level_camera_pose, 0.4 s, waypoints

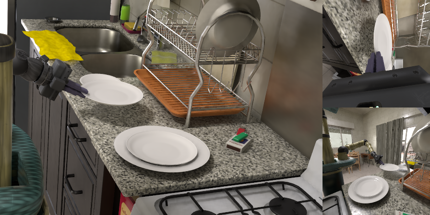R -165 643 1534, 84 45 31, 42 -89 15, 4. Camera 719, 5 40 92, 99 -12 0
R459661634584545531542411515004

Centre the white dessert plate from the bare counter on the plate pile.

R466658626587544522543410510000
